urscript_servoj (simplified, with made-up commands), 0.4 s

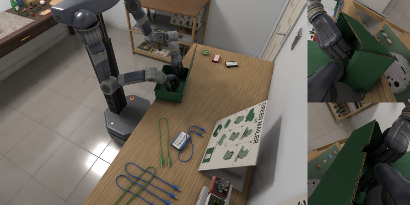R joints 27 25 -37 94 48 -82 -87, 510 -87 18, 47 2 -88, -9 100 -2, 24, tips 14 26 125, 20 59 122, 4 69 125, -13 70 122, -27 73 109. L joints 37 24 -59 104 34 -72 -57, 493 66 26, 46 11 -88, -23 97 1, 7, tips 15 -43 124, 21 -66 124, 4 -66 125, -13 -65 121, -28 -66 109. Torso joints 632. Base. Camera 810 -816 848, -33 54 -77, 88 47 -5
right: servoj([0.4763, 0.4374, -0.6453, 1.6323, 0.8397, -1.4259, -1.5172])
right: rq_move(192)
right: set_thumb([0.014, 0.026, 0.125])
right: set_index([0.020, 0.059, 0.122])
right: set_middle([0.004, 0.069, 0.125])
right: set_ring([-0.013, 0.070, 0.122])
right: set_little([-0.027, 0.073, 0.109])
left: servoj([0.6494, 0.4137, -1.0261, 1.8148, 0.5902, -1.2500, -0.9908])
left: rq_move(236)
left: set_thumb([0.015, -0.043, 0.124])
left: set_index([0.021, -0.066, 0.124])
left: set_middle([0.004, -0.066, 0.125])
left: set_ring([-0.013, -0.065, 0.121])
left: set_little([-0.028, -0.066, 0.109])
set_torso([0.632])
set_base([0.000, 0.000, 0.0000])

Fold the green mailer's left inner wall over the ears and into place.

right: servoj([0.4743, 0.4317, -0.6492, 1.6212, 0.8368, -1.4222, -1.5223])
right: rq_move(177)
right: set_thumb([0.015, 0.025, 0.125])
right: set_index([0.021, 0.069, 0.125])
left: servoj([0.6675, 0.4051, -1.0270, 1.8199, 0.6059, -1.2500, -1.0176])
left: rq_move(254)
left: set_thumb([0.019, -0.065, 0.114])
left: set_index([0.020, -0.060, 0.122])
left: set_middle([0.004, -0.062, 0.124])
left: set_ring([-0.012, -0.062, 0.120])
set_base([0.000, 0.000, -0.0003])
